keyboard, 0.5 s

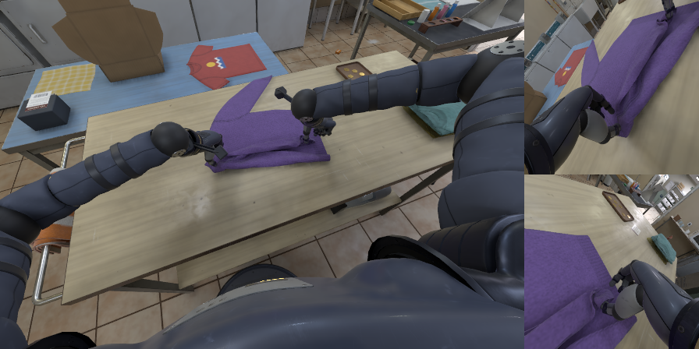R 171 504 468, 0 100 0, 73 0 68, 20, tips 16 22 124, 15 71 126, 6 44 74, -10 41 66, -21 39 59. L -144 503 372, 0 100 0, -31 0 -95, 10, tips 15 -29 124, 15 -66 125, 7 -43 69, -10 -41 61, -21 -40 55. Base. Head -15 58. Camera 1395, 0 85 53, 100 0 0

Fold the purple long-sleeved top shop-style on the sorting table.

R> d4 r19 s7 e3 x1 L> a4 r42 w5 e4 z7 thumb 0 5 1 index 0 -4 1 middle 1 -1 5 ring 0 1 5 little 0 1 4
